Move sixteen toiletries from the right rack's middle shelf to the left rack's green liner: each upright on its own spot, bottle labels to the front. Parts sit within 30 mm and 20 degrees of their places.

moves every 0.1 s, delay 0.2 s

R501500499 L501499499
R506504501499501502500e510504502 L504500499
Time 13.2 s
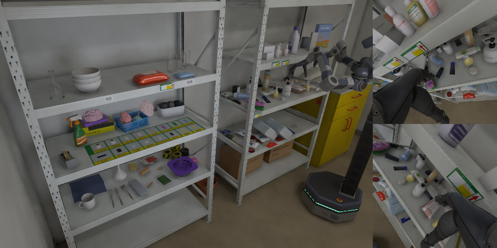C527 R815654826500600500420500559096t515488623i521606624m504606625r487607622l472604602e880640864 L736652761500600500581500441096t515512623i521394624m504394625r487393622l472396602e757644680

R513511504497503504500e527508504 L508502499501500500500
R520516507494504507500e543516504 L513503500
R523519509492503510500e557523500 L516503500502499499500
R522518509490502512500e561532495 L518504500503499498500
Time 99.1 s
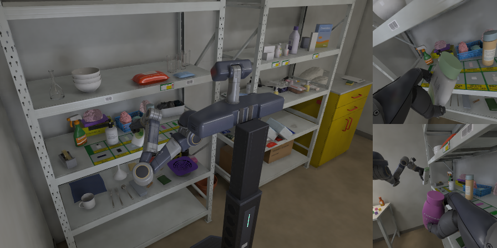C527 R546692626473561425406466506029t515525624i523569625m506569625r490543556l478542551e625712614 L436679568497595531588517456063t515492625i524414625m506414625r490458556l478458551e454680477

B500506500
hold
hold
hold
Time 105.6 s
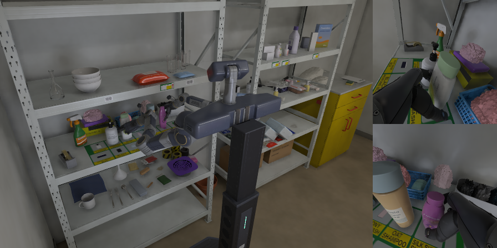C527 R459712683457586473447500585054t515512624i524581625m506581625r490541565l478540558e566678640 L398713641456569558580500560088t515505624i524402626m506402625r490459565l478460558e447689551

R519484508501501499500 L510485486
R528490510502504499500l500499501 L512483483500502500500l500501501
R537501511503508499500 L514483482500505500500
R544510508504509498500e537514503 L517484477500509499500e493506474
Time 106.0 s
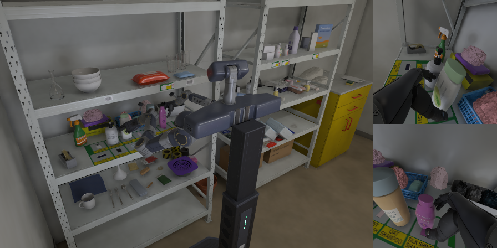C527 R464707686457586473448501585054t515512624i524581625m506581625r490540566l479540559e570677642 L400709637456569558580500560088t515505624i524402626m506402625r490459566l479460559e446690547

R549513502503508498500e542517499 L521484471500512499500e493508465
R550510491502505499500e544520494 L523484466501514499500e496510460
R548504480e544520490 L525484464501515499500e500511459
R544497471499498500500e540517488 L525482463500515499500e502509461
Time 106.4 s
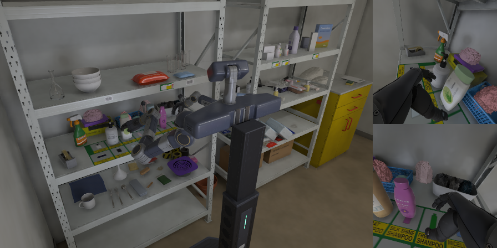C527 R486711689456589484460497592054t515512624i524581625m506581625r490540566l478539560e587683643 L409701625466569564588499547088t515505624i524402626m506402625r490460566l479461560e443694535

R540493464498496500500e537514487 L524479465500515499500e502506463
R536490461498495500500e533512486 L522475468501515499500e501501467
R534489460497495500500e530510485 L520470471501515499500e500496471
R533487460497494500500e528508484 L519467472501516499500e498493475
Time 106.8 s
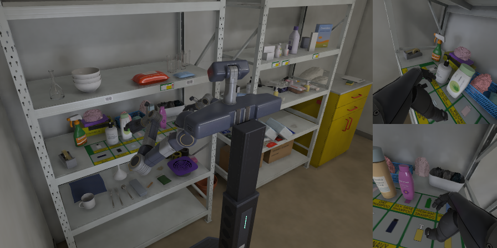C527 R504709676456588482458497591054t515512624i524581625m506581625r490540566l478539560e606692637 L421693610483569571597498526088t515505624i524402626m506402625r490460566l479461560e443698517

R534486461497494501500e528507483 L518466473501516499500e498491477
R537485463497494501500 L518470473501516500500e501493476
R540484466498495500500 L519474473501516501500e505497475
R543485471498496500500 L520481471502516501500e511503474
